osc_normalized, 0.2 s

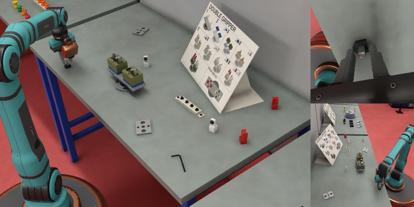R 421 392 38, 0 0 -100, 100 -2 0, 26. Base. Camera -164 -1333 1119, 41 67 -62, 82 -57 -8

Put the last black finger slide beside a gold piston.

[0.000, 0.000, 0.000, 0.000, 0.000, 0.000, 0.99, 0.000, 0.000, 0.000]
